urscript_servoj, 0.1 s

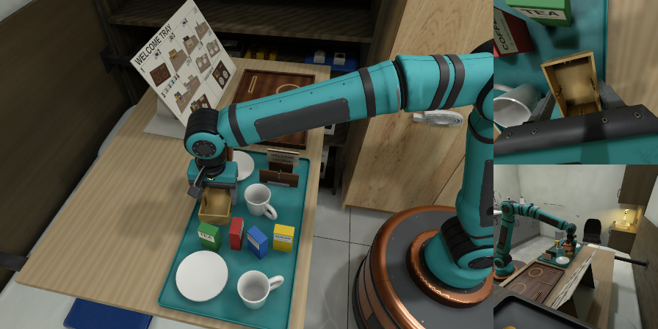R joints -14 15 92 0 73 96, 776 184 38, 0 0 -100, 99 15 0, 74. Camera 544 644 727, 20 -64 -74, -96 -27 -4
servoj([-0.2517, 0.2611, 1.6072, -0.0002, 1.2686, 1.6692])
rq_move(83)

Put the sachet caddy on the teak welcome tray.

servoj([-0.2530, 0.2571, 1.5890, -0.0021, 1.2923, 1.6709])
rq_move(96)
